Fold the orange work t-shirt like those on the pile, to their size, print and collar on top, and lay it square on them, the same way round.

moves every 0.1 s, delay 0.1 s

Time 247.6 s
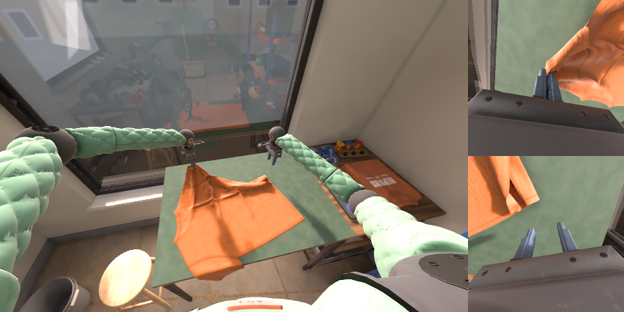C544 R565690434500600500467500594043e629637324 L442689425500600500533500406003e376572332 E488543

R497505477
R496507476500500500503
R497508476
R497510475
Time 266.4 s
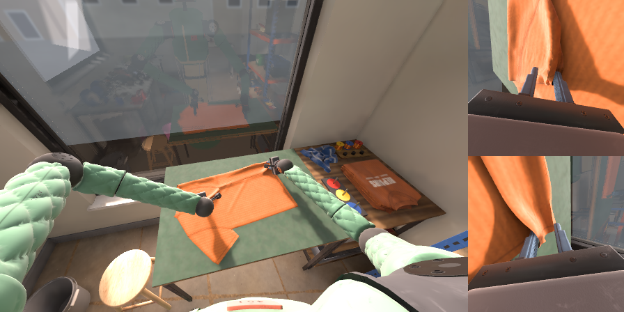C544 R566711449476568570478426564031e633656296 L460711378479576561525565428031e373592326 E488543

R505492482488500496500 L505492482491500497500
R505491481487500495500 L505491482490500497500
R505488482486500495500 L505489482491500497500
R506487483487500495500 L505487483491500496500
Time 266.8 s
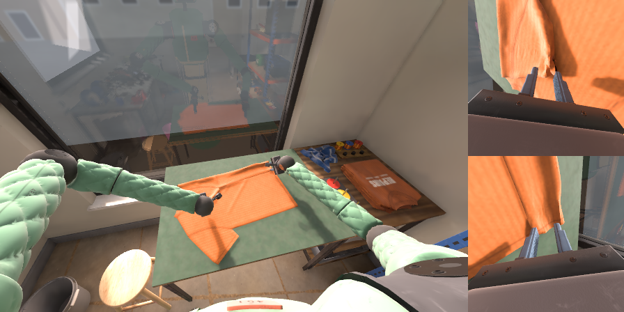C544 R568709442480579558474438574031e639651298 L462708371482583552527555421031e371588327 E488543

R505487483487500496500e500491513 L504487484491500496500
R504486484488500496500 L504487486491500497500
R503486487489500497500 L504487487492500498500
R503489489491500497500 L503488490494500498500e500489503
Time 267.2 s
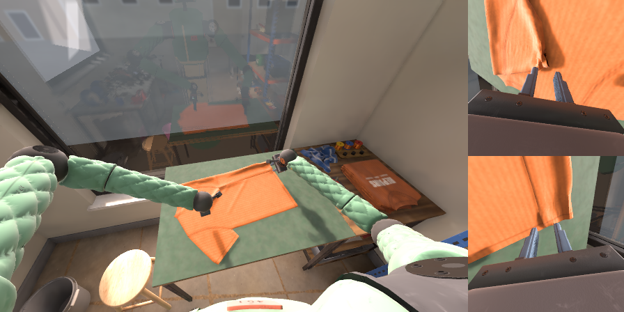C544 R571704435485589543471455584031e642646302 L464703365486590541530543415031e368584326 E488543

L501493494
R500495498
L499499498
hold
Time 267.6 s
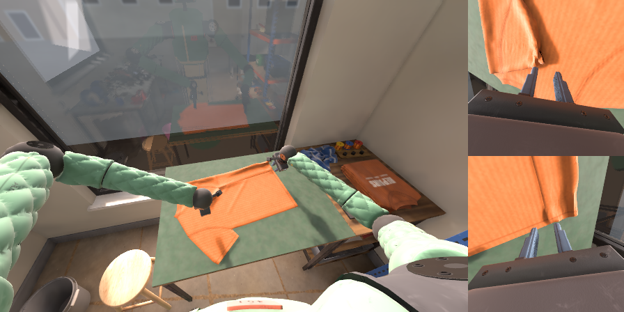C544 R571702433488593536470462588031e643644304 L465701362488592536530538413031e367580326 E488543

R500498496 L500498497499500500500
R503497487499500499500 L504497488498500499500
R506495476498500499500 L509496478498500499500
R510494466497500499500 L513496468497500499500
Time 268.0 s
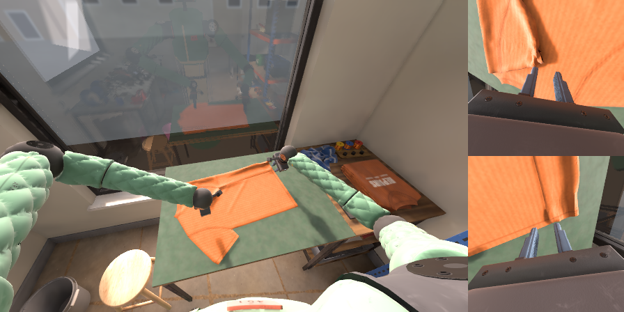C544 R572701431488593535470463588031e644644302 L466700360488593535530536412031e367580326 E488543

R511494459496500499503e517495483 L515496463496500499503e507507503
R512495457495500498500e518494482 L516497460496500498500e508507504
R513498453494500498500e519492481 L518498457495500498500
R513500452494500498500e520490480 L518501456494500498500
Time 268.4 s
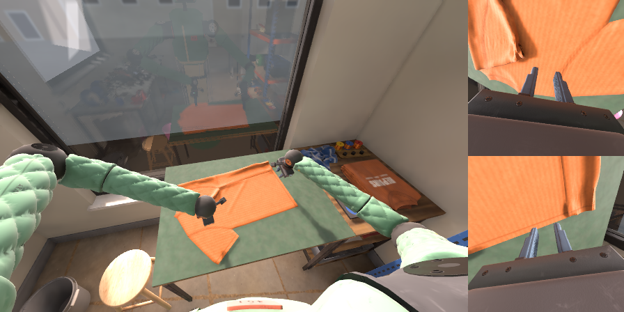C544 R576699416490595530469468590031e653640294 L472699347490595530531532410031e369583327 E488543

R513502452494500498500e519489481 L518503457494500498500
R513504454493500498500e517489483 L517506458494500498500
R512506457493500498500e514490485 L516507461493500498500
R511509461493500497500e510492488 L515509465493500497500
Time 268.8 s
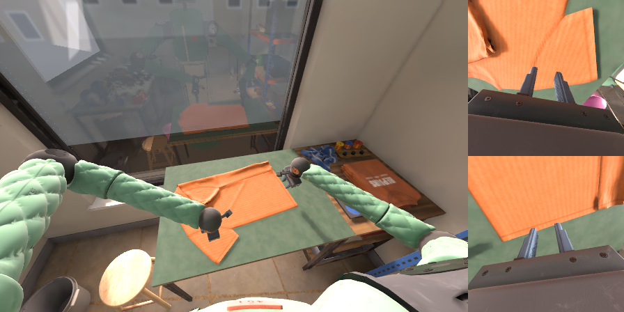C544 R582700397492597522468477592034e663634285 L479700329492597522532523408034e372589328 E488543

R509510465493500497503e507495491 L513510469493500497500
R507510470493500498500 L511510473493500498500
R506510475494499498500 L509510479494500498503
R505509481494500498500 L507510484495500498500
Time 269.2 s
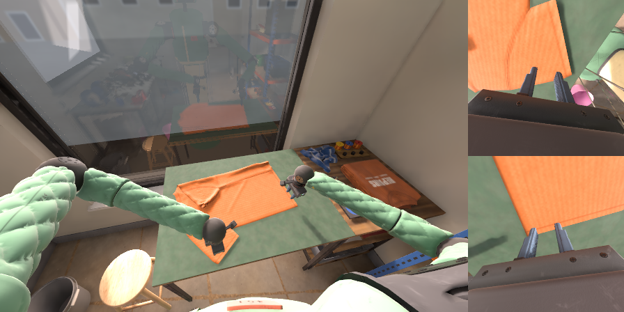C544 R586705382496599512468487594035e668630279 L485705316496599512533513406034e375597327 E488543

R504508485494500498500 L504510486495500498500
R502507489495500498500 L503508490495500498500
R501506492496500498500 L502506493495500498500
R500505495496500499500 L501505496496500498500
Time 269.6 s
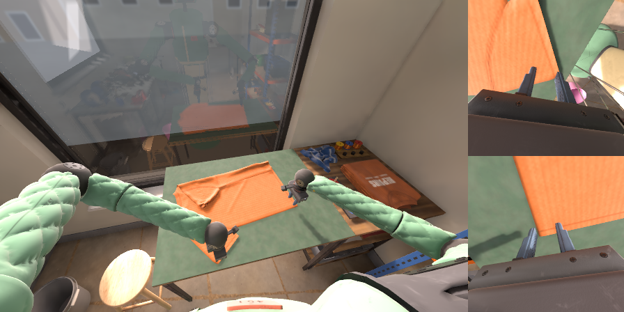C544 R588709376499600504467495594037e669630278 L487709311498600504533505406037e376601326 E488543

R500503497497500499503 L500503497
L499501498499500500500
hold
hold
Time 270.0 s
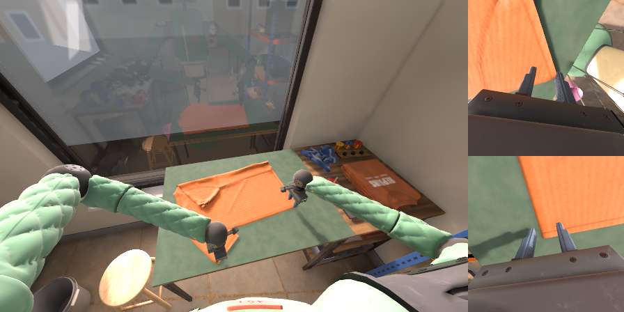C544 R588711375500600500467500594040e668631279 L488711310500600500533500406037e376602325 E488543

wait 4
L499500499
hold
hold
hold
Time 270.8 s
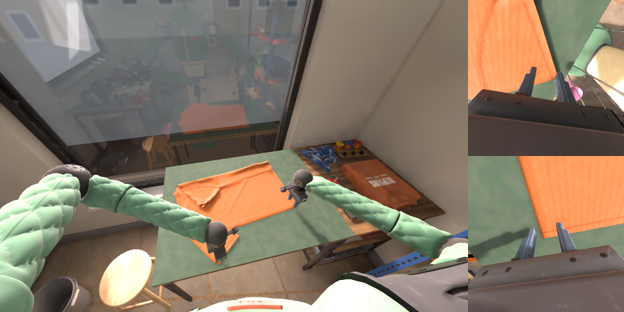C544 R588711375500600500467500594040e668631279 L488711310500600500533500406037e376602325 E488543

R500500499 L499500499
R500502499 L499502499
R499505498501500500500 L500506499
R499507498 L500508499
R500510498501500500500 L499510499
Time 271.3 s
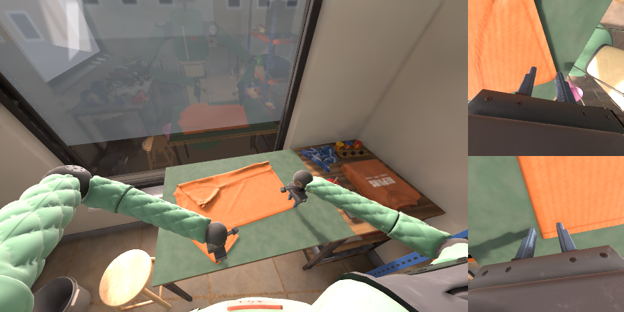C544 R588713375500600501467499594040e667631279 L488713310500600500533500406037e376603325 E488543

R500511498502500501500 L499511499e504504501
R499511498 L500511499
R500509498 L500509499
R500506498501500500500 L499507498
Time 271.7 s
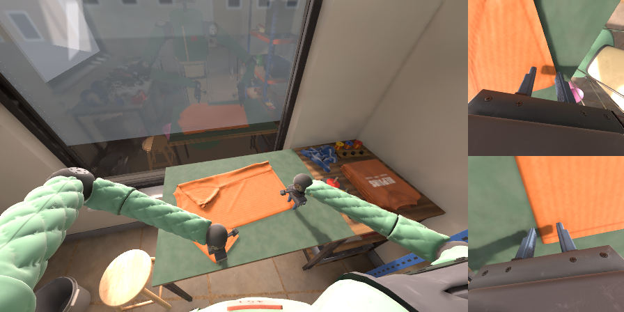C544 R588718374499600502467497594040e667633278 L488717310500600500533500406037e377605325 E488543

R499504498 L499504498
L499501499
hold
hold
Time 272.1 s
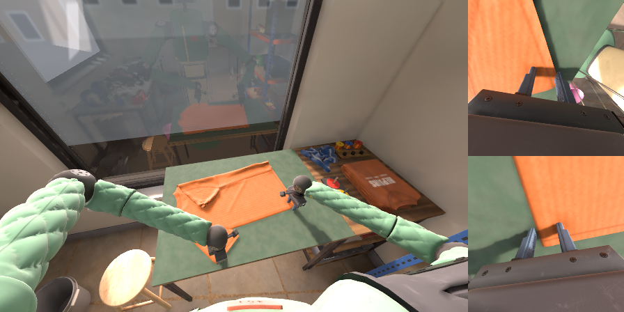C543 R588720374499600504467496594040e667633277 L488719310500600500533500406037e377607324 E488543

R499500500500500500493 L499501500500500500495
R499500501500500500488 L498501501500500500490
R498500501 L498501502
R498501501499500500494 L498501502500500500494
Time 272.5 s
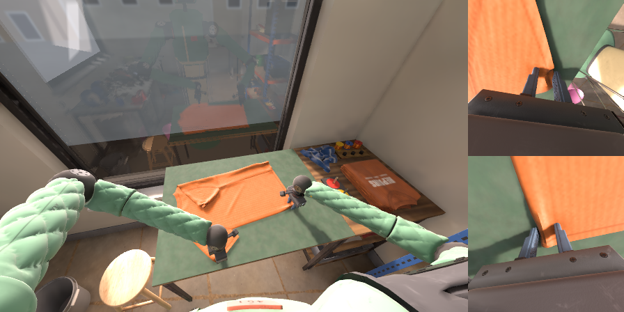C543 R588720375499600504467496594028e666633278 L488719311500600500533500405027e377606324 E488543

Re493508503 L498501502
R499501501500500500495 L498501502500500500495
R499501501 L498501503
R499501502500500499494 L498501503501499500494
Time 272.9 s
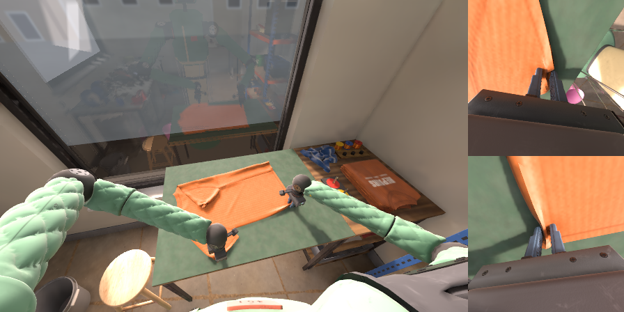C543 R588719376498600504467496594017e666635278 L488719312500600500532500405016e377606325 E488543

R499501502 L498501502
R499501501499500500497 L498501502500500500497
R499501501 L498501502
R499501502 L498501502500500500495
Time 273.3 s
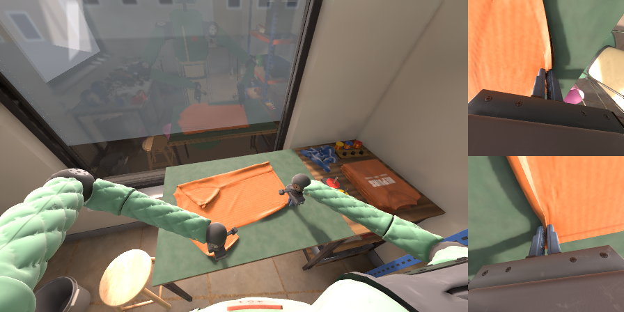C543 R588719377499600504467496594007e665635279 L487719313500600500533500406005e377606325 E488543

R499501502 L498501502
R498501502 L498501502
L498501501
hold
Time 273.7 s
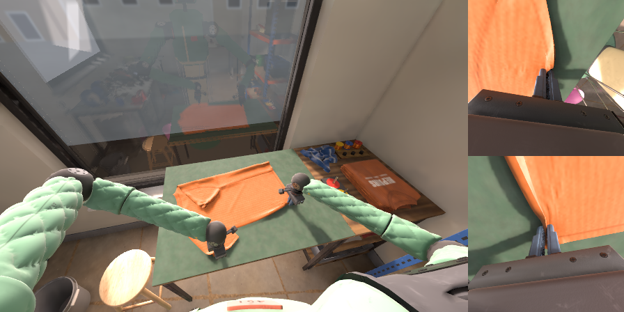C543 R587719378499600503467497595007e664636280 L487719314500600500533500406003e376605325 E488543

hold
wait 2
R499499499 L499497500500500500500
R499498499499500499500 L499492500499500499500
R499496499498500499495 L499488500498500499500e498489504
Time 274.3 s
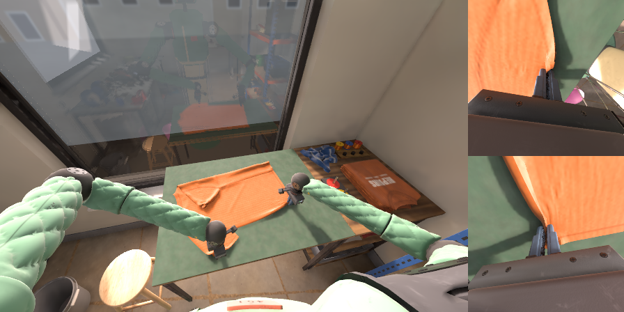C543 R587719379499600503467497595006e664636280 L487719314500600499533499406003e376605325 E488543

R499494499498500499500 L498485500497500499500
R499493500498500499500 L498483502497500499500
R499492500498500499500 L498482503497500499500
R499491501498500499500 L498481504496500499500
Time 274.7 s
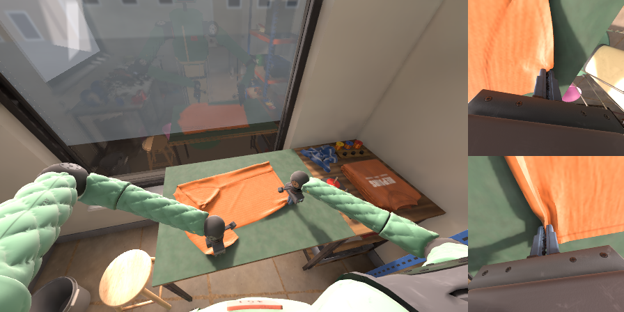C544 R587718378500600500467500595004e663635281 L486713315502600495533495406003e374600325 E488543

R499491502497500499500 L497480505496500498500
R498491503497500499500 L496479508496500498500
R498490503497500499500 L495479510496500498500e496480504
R497489504497500499500 L495478513495500499500e494479504
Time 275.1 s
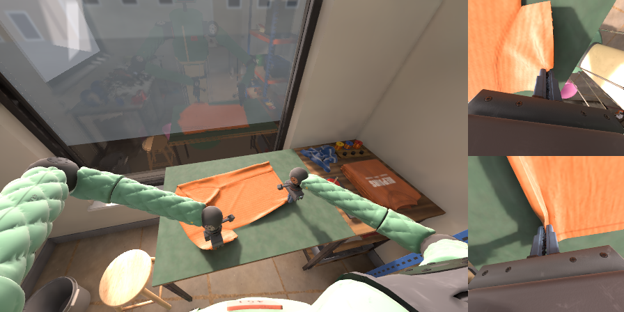C544 R587715380501600496467504594004e663635284 L485704318504599489533489406003e371594325 E488543

R498490505496500498500 L494477515495500499500e494481502
R497490506496500498500 L492477518495500498500e493480501
R497489508496500499500 L491478520495500498500e492481500
R496490508496500499500 L490478523494500498500
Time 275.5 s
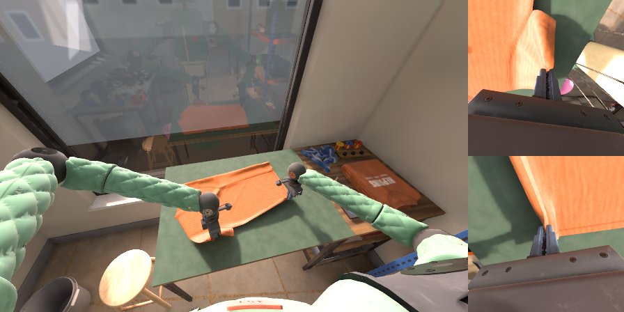C544 R586711382503600491467510594004e661636288 L483696325506598483533481407003e368585326 E488543

R496490509496500498500 L490479525494500498500
R496491510496500498500 L489480529494500498500
R496491511496500498500 L488482530494500498500
R495492512496500498500 L488484532494500497500
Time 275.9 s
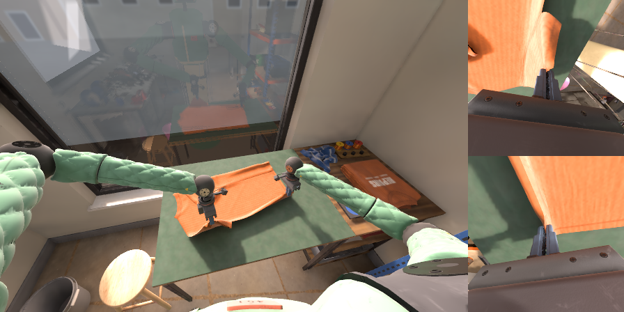C544 R584708387505599485468516593004e657636293 L479687337509596474532472409003e364579325 E488543

R495492512496500498500e481509519 L487486533495500497500
R494493513495500499500 L486488536494500498500e502495503
R495494513495500498500 L486491536494500498500
R495494514496500498500 L487494537494500498500
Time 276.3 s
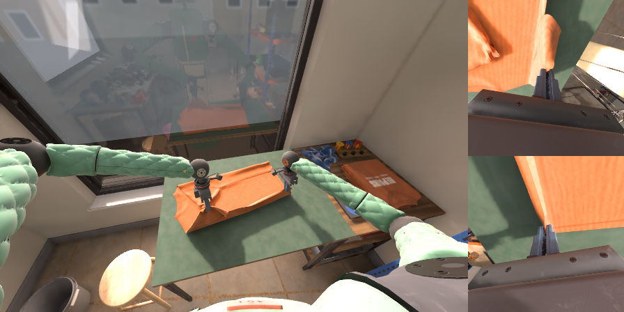C544 R583705392507597478468523592004e652639299 L474682351512593466531464412003e362576324 E488543

R494496513496500498500 L486498536494500498500
R495497513496500498500 L486500536494500498500
R495498513496500498500e482498525 L486502535494500498500
R495500512496500499500e484495526 L487506533495500498500
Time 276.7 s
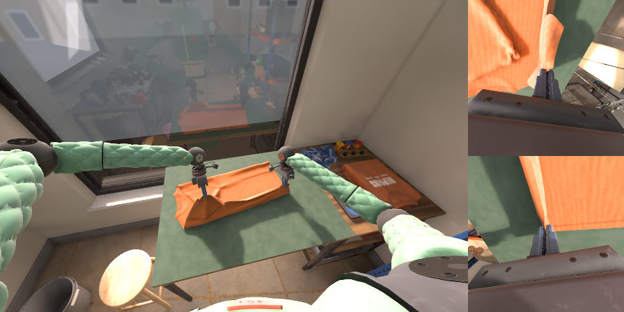C544 R581704398510596473469529590004e646639306 L468682367515589457530455416003e365577325 E488543

R496499512496500499500e484494525 L488508531495500498500
R495500510496500499500e483495524 L489510529495500498500
R496501509496500498500e483495523 L489512526495500498500
R496503508496500498500e482496523 L490514524495500498500
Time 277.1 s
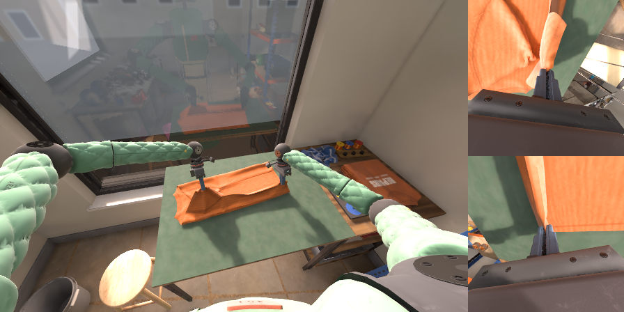C544 R579705403511594467469535588004e642636314 L464686380518585450528447420003e370582327 E488543

R496503508496500499500e482496522 L491516522495500498500
R496503507497500499500e483496520 L492516519495500498500
R497503506497500499500e484496519 L493516515495500498500
R498504504497500499500e484496518 L494517512496501499500
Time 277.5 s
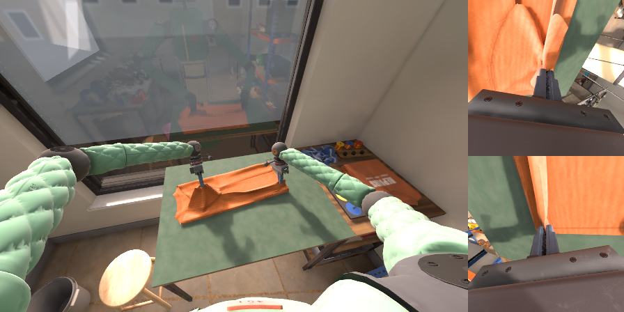C544 R578707407513591462470540586004e638634321 L460693389520580444526440425003e378589330 E488543

R498504503497500499500e484497517 L495517511496501499500
R499504502497500498500e483499515 L496517509496500499500
R498504502497500498500 L497516507496500499500
R498503501497500499500 L497515504497500499500
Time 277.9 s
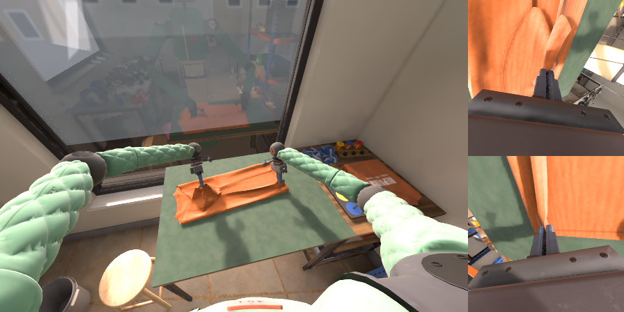C544 R577710408515589458471545584004e635632325 L458701394521576439525435428003e386596332 E488543

R498504500 L498515502497500499500
R499503500498500499500 L498514501497500499500
R499503500498500499500e486497513 L499513500497500499500
R500502499498500499500e489494514 L498511500498500499500
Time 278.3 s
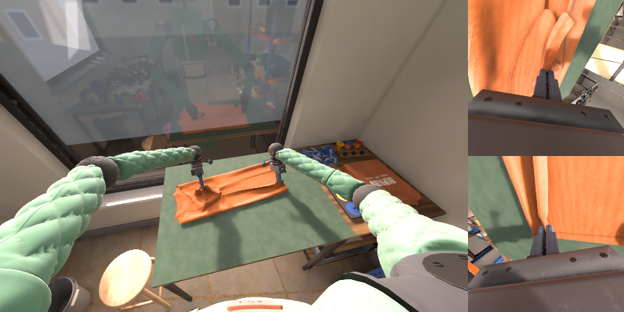C544 R577712409516588455471548583004e632633327 L458707395523572435524431432003e394602333 E488543

R500501499e490495513 L499508500498500499500
R500501498499500500500e489499510 L499505498
R500499499
hold
